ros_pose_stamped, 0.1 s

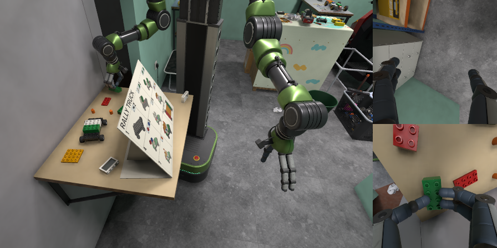R 315 -335 37, 25 -3 -97, 97 -2 25, 15, tips 0 -17 129, 12 15 131, -12 15 130. L 617 500 106, 31 16 -94, -83 -43 -34, 126, tips 0 75 145, 12 -74 147, -12 -74 147. Base. Camera 1073 328 662, -69 -22 -69, -34 94 4
right_pose: {position: {x: 0.3155, y: -0.3354, z: 0.0375}, orientation: {x: 0.711, y: 0.692, z: 0.080, w: 0.096}}
right_gripper: {position: 0.0148}
right_thumb: {thumb_x: 0.0000, thumb_y: -0.0168, thumb_z: 0.1287}
right_index: {index_x: 0.0115, index_y: 0.0150, index_z: 0.1306}
right_middle: {middle_x: -0.0115, middle_y: 0.0151, middle_z: 0.1304}
left_pose: {position: {x: 0.6172, y: 0.4995, z: 0.1060}, orientation: {x: -0.841, y: 0.511, z: -0.091, w: 0.149}}
left_gripper: {position: 0.1261}
left_thumb: {thumb_x: 0.0000, thumb_y: 0.0752, thumb_z: 0.1454}
left_index: {index_x: 0.0115, index_y: -0.0741, index_z: 0.1465}
left_middle: {middle_x: -0.0115, middle_y: -0.0741, middle_z: 0.1465}
base: {forward: 0.0000, left: 0.0000, turn_left: 0.000}

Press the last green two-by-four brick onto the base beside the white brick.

right_pose: {position: {x: 0.3309, y: -0.3250, z: 0.0414}, orientation: {x: 0.871, y: 0.471, z: 0.064, w: 0.124}}
right_gripper: {position: 0.0000}
right_thumb: {thumb_x: 0.0000, thumb_y: -0.0127, thumb_z: 0.1268}
right_index: {index_x: 0.0115, index_y: 0.0119, index_z: 0.1291}
right_middle: {middle_x: -0.0115, middle_y: 0.0119, middle_z: 0.1288}
left_pose: {position: {x: 0.6174, y: 0.4996, z: 0.1058}, orientation: {x: -0.841, y: 0.511, z: -0.091, w: 0.149}}
base: {forward: 0.0000, left: 0.0001, turn_left: 0.000}
